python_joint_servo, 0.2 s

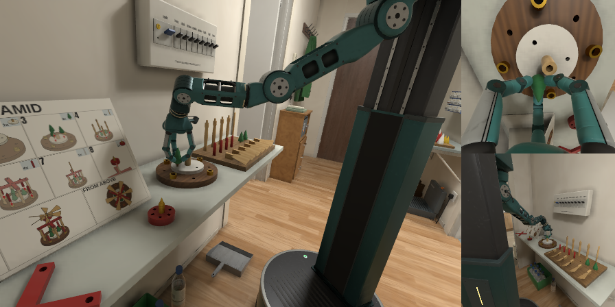R joints 18 48 43 -37 -75 -109, 597 -238 833, -1 0 -100, -10 99 0, 22, tips 0 -20 152, 18 10 151, -15 9 151. Torso joints 667. Base. Camera 736 501 1112, -40 -86 -32, -92 39 9
arm.servo_j([0.318, 0.830, 0.748, -0.650, -1.317, -1.908])
arm.gripper.move(0.022)
arm.move_thumb(0.000, -0.020, 0.152)
arm.move_index(0.018, 0.010, 0.151)
arm.move_middle(-0.015, 0.009, 0.151)
torso.move(0.667)
base.move(0.000, 0.000, 0.000)

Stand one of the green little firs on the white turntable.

arm.servo_j([0.318, 0.830, 0.737, -0.652, -1.306, -1.900])
arm.gripper.move(0.007)
arm.move_thumb(0.000, -0.008, 0.146)
arm.move_index(0.004, 0.000, 0.143)
arm.move_middle(-0.002, 0.003, 0.144)
